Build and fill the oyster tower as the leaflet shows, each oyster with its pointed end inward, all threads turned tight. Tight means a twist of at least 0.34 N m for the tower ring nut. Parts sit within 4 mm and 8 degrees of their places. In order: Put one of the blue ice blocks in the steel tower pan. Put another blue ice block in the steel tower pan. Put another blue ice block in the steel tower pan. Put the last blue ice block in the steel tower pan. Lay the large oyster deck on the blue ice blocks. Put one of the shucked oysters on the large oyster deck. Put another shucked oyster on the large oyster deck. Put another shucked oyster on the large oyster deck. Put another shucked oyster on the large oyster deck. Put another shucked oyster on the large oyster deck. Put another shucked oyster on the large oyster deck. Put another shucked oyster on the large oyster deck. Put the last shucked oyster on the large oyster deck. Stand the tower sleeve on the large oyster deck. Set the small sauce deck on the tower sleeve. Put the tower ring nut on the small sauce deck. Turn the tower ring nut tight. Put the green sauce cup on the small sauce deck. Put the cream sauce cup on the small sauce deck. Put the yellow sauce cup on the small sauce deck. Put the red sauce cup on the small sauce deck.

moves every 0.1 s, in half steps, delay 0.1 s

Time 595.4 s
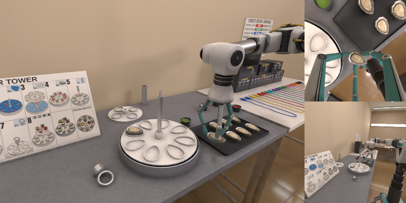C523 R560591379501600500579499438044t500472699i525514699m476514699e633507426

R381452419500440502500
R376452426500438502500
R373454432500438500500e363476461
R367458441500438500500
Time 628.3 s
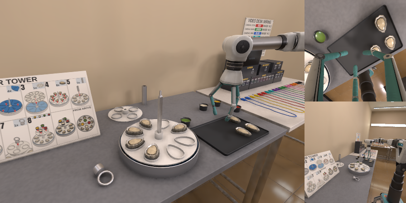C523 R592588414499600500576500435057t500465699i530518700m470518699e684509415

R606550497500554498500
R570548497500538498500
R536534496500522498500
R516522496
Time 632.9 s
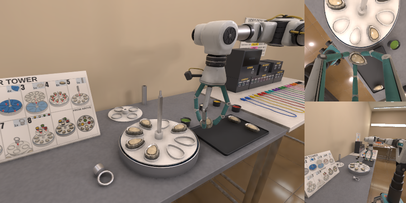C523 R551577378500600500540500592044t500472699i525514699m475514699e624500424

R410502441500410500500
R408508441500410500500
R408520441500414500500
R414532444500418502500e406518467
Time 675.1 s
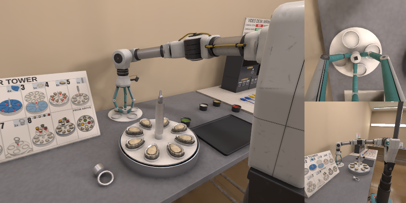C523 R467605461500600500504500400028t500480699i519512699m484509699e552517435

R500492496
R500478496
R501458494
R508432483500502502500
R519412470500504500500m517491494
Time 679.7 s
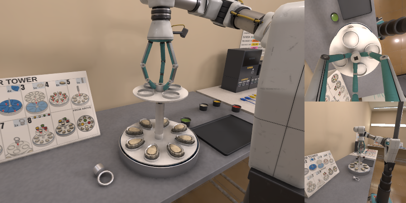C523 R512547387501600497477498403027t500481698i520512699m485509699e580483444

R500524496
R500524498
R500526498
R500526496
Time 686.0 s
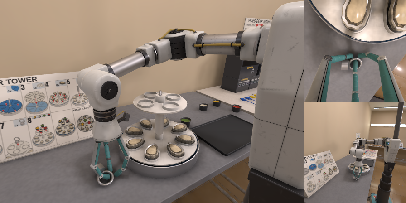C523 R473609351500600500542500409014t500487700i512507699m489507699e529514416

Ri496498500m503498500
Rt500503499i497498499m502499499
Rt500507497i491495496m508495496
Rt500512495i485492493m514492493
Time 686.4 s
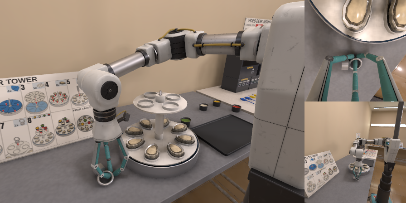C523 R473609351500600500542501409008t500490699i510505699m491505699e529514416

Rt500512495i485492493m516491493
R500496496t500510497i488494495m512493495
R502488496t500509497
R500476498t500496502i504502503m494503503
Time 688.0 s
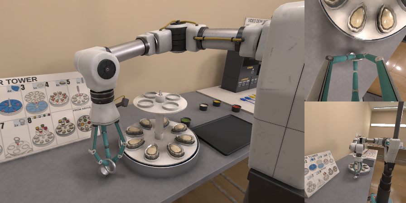C523 R472596352500600500542500409005t500491699i507504699m492505699e530507417

R485510508m500499500
R485514508
R485516508
R487512507t500493500i506503500m494504500
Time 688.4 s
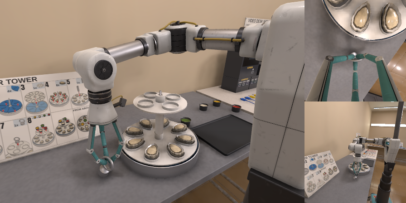C523 R470597353500600500542500409005t500491699i507504699m492504699e529508417

Rt500488500i511506500m489507500
Rt500484500i514508500m486509500
Rt500484500i515509500m485509500
R500500498t500488500i511507500m489506500
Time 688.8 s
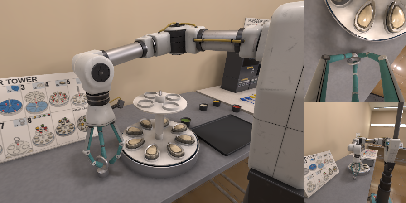C523 R469599354500600500542500409034t500476699i520511699m480512699e529509417

hold
hold
hold
hold
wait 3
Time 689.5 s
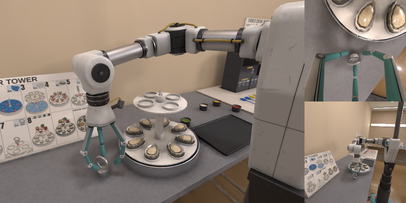C523 R469599354500600500542500409053t500467699i528517699m471516699e529509417

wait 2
R497502494500492500500
R491508491500484498500
R487514489500476498500
R485520487500474498500
R489528489500478500500
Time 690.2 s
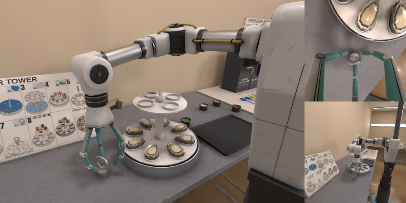C523 R467600353500600500549500413053t500467699i528517699m471516699e528510415

R493536491500484500500
R495538494
R498534496t500502500i498499500m503499500
Rt500504500i497498500m504498500
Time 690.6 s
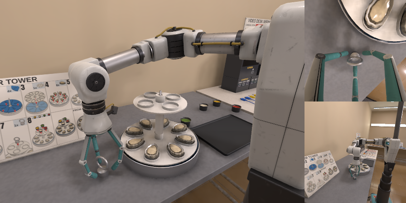C523 R466606352501600500556499417053t500467699i528517699m471516699e527514414

R500512498i497498500m504498500
Rt500504500i497498500m504497500
Rt500504500i497498500m504498500
Rt500504500i497498500m504498500
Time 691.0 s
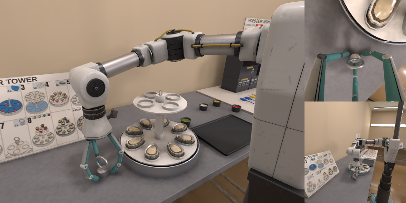C523 R466608352501600500557499418043t500472699i525515699m476513699e527515413

Rt500504500i497498500m504498500
Rt500504500i497498500m504498500
Rt500504500i497498500m504498500
Rt500504500i497498500m504497500
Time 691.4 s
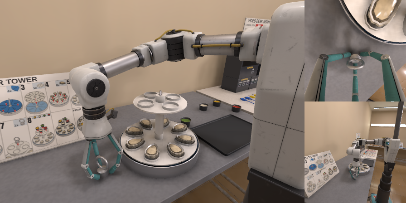C523 R466608352501600500557499418033t500478699i521512699m481511700e527515414

Rt500504501i497498501m500499500
Rt500499500i497498500
Rt500504499i495497499m507496498
Rt500511496i486492495m517491494
R500496496t500515495i483490493m521489492
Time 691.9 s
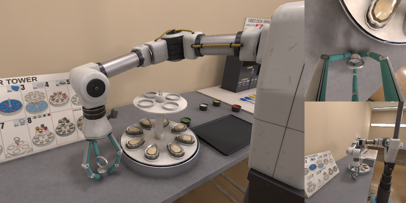C523 R466608352501600500557499418028t500480699i518511700m483510699e527515414

R502480496502498500500m519489493
R502460498502492500500i482490493
R508426503500472500500
R515400509500450500500
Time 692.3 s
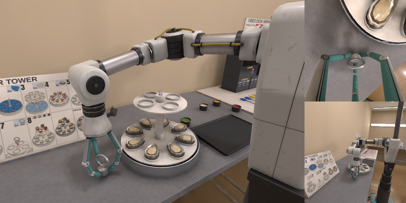C523 R466604352501600500560500420027t500481699i518511699m484509699e527512414

R524384516500430500500t500515495i479488492m520488492
R532380521500418500500t500517495i477487491m523487491
R538384522500414500500t500519494i474485489m525486490
R541388526500412500500
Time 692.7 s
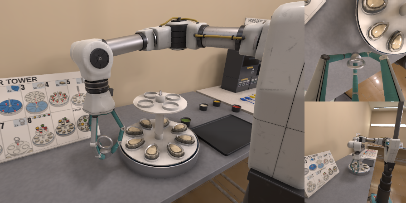C523 R470586356500600500586500449026t500481698i518511699m484509699e532502419

R543394528500410498500
R543398528500410498500t500518494
R543404528500408498500
R545408530500410498500
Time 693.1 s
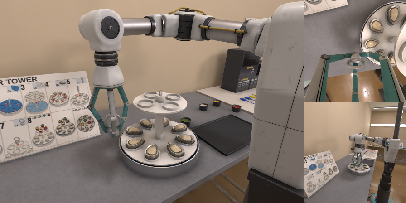C523 R477570360500600500600500494026t500481698i518511699m484509699e538495424

R547410531500410498500
R549412531500410500500
R552414535500410500500
R554416537502408500500e553470529
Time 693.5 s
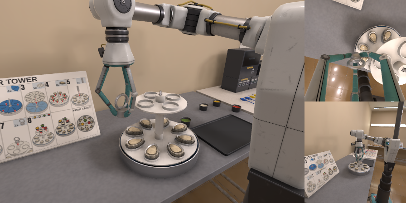C523 R484557366500600500591500541026t500481698i518511699m484509699e546490429

R556420539502408498500e557470530
R560422540502410498500e559476530
R567424544500410498500e568486535
R571430549500410498500e576486537
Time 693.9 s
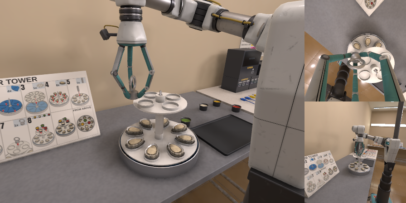C523 R493545372500600500562500579026t500481698i518511699m484509699e555486434

R580440556500410498500e594476539
R584454558500414498500e598484538
R582480554500422498500e596498537
R571506547500432498500e582522534
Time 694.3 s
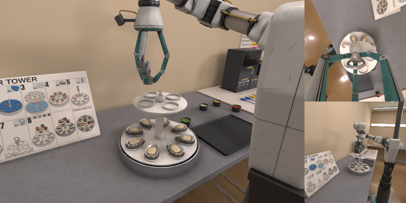C523 R505537382500600500520500598026t500481698i518511699m484509699e569484440

R550528533500446498500
R532538519500460500500
R515532509500474500500
R506520501502484500500i473485488m525487490
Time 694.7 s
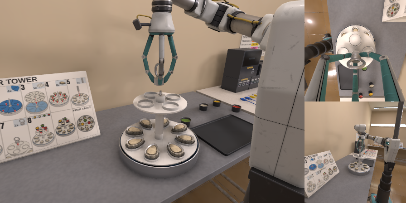C523 R512542386500600500495500600026t500481698i518511699m484509699e576488444

hold
hold
hold
hold
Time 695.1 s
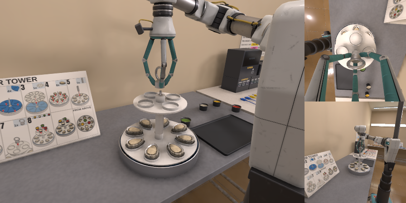C523 R512544387500600500492500600026t500481698i518511699m484509699e576489444

R504506498
R506516499502500502500
R506524499
R506528497
R504526496
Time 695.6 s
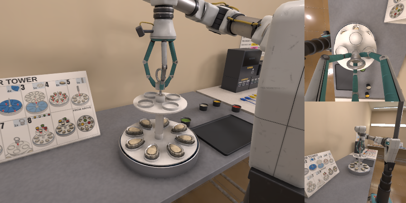C523 R513546387500600501492499600026t500481698i518511699m484509699e577491445

R502524496502502500500
R500516496502514500500
R500508496500530500500
R498502496500562500500
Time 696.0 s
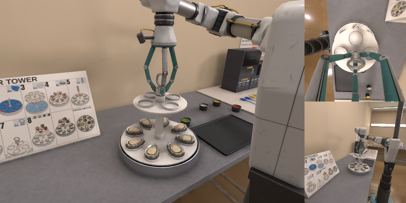C523 R513550387500600502495498600026t500481698i518510699m484510699e577492445

R498502496500592500500e508484499
R496502496500614500500
R496502498502626500500
R496502498502630500500
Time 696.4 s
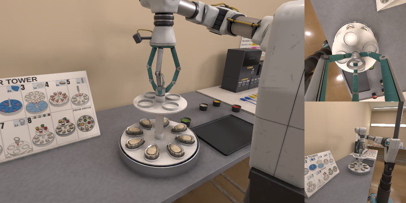C523 R513550387500600502539498592026t500482698i519510699m485510699e577489444

R496502498500632500500
R496502500500632500500e512482499
R496502500500626500500
R498502500500594500500
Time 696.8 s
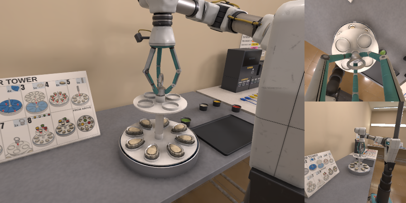C523 R513550387502600501589498546026t500481698i518510699m484510699e578486444

hold
R500502500500526500500
hold
hold
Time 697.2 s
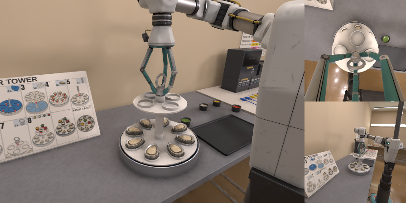C523 R513550387502600500599498516026t500482698i518510699m484510699e578485444

hold
Rt500513496i479490492m519489493
Rt500504499i493496498m506496498
R500500500t500499500i501500500m499500500
Rt500499500i501500500m499501500
Rt500498500i501501500m499501500
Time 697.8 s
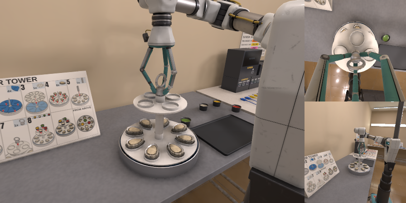C523 R513550387502600500599498515029t500480698i520511699m483511699e578485444

Rt500498500i502501500m499501500
Rt500494500i505503500m495503500
Rt500494501m493504500
Rt500495501m495503500
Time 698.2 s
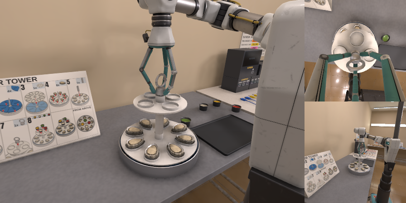C523 R513550387502600500599498515038t500475699i523513699m479513699e578485444

R500498496m498501500
R500496496t500496500i502502500m498501500
R500488498500500502500t500491500i507504500m493503500
R502476500500500504500t500491500i508505500m492504500
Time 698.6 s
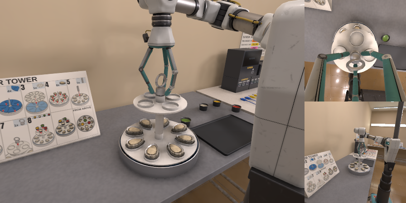C523 R513550387502600500599498515048t500470699i526515699m474516699e578485444

R502466500t500494500
R504460502
R514458521
R526460540
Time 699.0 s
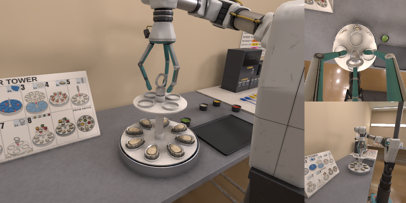C523 R513545388500600500599500515063t500462699i533519699m467519699e580483444

R545466544
R560476532
R565486510500496500500
R563492490500494500500e559500504
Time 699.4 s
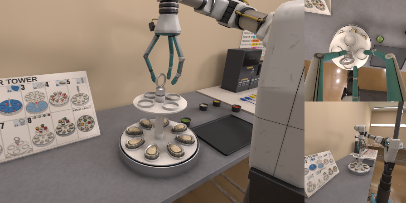C523 R519541394500600500599500515063t500462699i533519699m467519699e591483446

R549496467500492500500
R529498451500490500500
R504498443500490498500
R480498442500488498500
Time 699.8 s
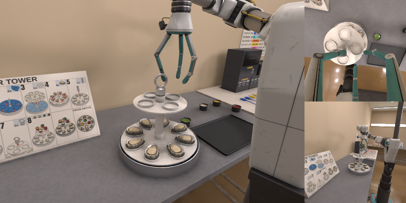C523 R526540391499600500598501519064t500461699i533519699m467519699e593482445

R457498456500488498500
R440500480500488500500t500494501
R437502512500488500500t500492501
R449502537500488500500t500491501
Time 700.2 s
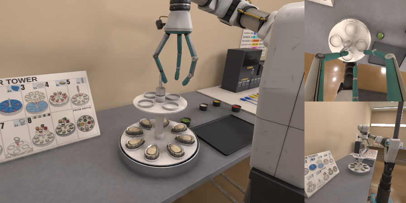C523 R522540385500600500597500525060t500466699i533519699m467519699e584481444

R475500555500490500500t500493501
R502500560500490500500t500495501
R529498549500490500500
R547500531502490500500t500499500
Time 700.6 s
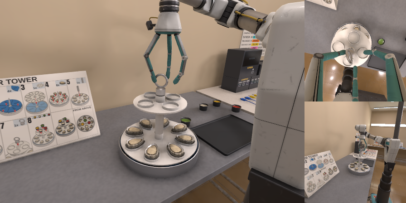C523 R518540392500600499595500531067t500457700i533519699m467519699e588484445

R555500503502490500500t500502499e557506508
R552500479502490500500t500505499e538498502
R534500456502490500500t500508499
R512500442500490500500t500509499
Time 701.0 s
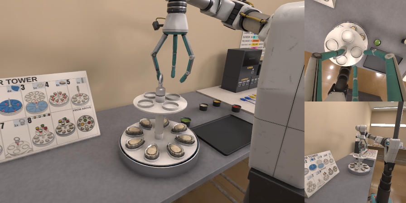C523 R525541394499600500594500535069t500454700i533519699m467519699e594484446

R486498439500488498500t500509499
R462498445500486498500
R441498476502486500500t500497501
R434500505500488500500t500494502
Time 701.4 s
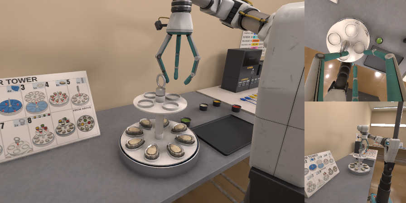C523 R524540387500600500592500540058t500470698i533519699m467519699e586482445

R449500533500488500500t500491502
R471500551500490500500t500492501
R502500558500490500500t500493500
R525500554500490500500t500495500
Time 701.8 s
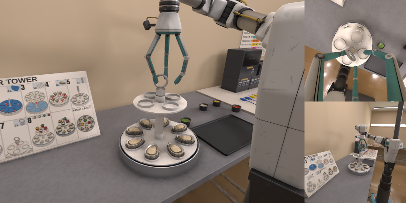C523 R516541391500600500589500546063t500462700i533519699m467519699e586484445

R544500534502490502500
R553500509502490500500e559506508
R548500481502490500500t500504500
R536498460500492500500t500507500
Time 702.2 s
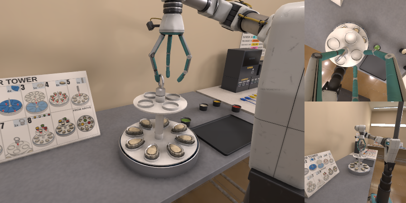C523 R522541397499600500586501551069t500453700i533519699m467519699e594486447

R515498444500490498500t500510499
R493498434500486498500t500508499
R466498443502484498500t500502500
R440500466502484500500t500494501
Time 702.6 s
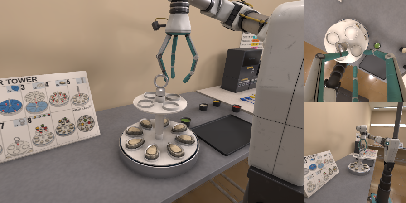C523 R525541391500600499584501554059t500469698i533519699m467519699e589484446

R436500500502486500500t500492502
R445502530500488500500t500490502
R469500549500490500500t500491501
R492500557500492500500t500493500
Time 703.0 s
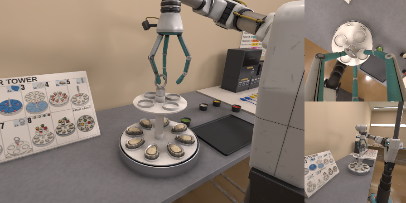C523 R516541390500600500580500561063t500463700i533519699m467519699e584485445

R505500546500494500500t500495500
hold
Rt500503500
Rt500505500
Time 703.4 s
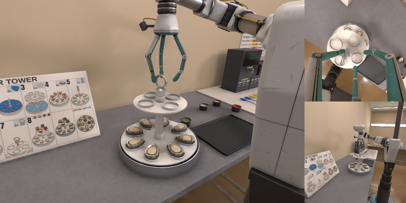C523 R516541397500600499577500563068t500455700i533519699m467519699e587487446

R500498500t500506499
Rt500507499
Rt500508499
hold
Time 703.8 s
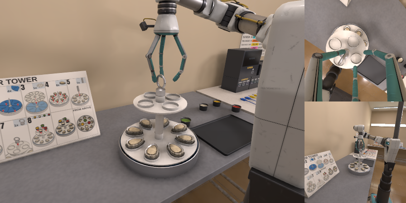C523 R516541398500600500577500563066t500458700i533519699m467519699e588487446

Rt500507500
hold
Rt500506499
Rt500505499
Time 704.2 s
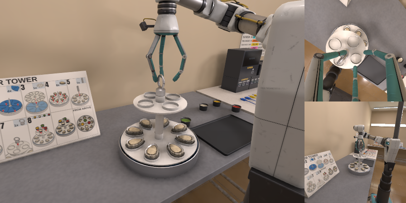C523 R516541398500600500577500563064t500461700i533519699m467519699e588487446

R504498498
R518498502500498500500e526500503
R537498504500494500500e547504507
R550498495500492500500t500503500e551500505
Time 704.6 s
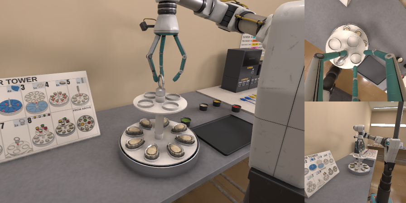C523 R517541398500600500577500563063t500463699i533519699m467519699e590487446

R554498478500490500500e541504504
R538498458500490500500e518498502
R518498444500488500500
R490498441500488500500t500498500
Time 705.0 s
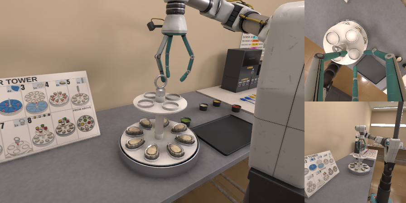C523 R524541396500600500574500567060t500468699i533519699m467519699e594486447

R465500447500488500500t500495500
R443500472500488498500t500492501
R435500496500488498500t500490501
R444500524500488500500t500489501
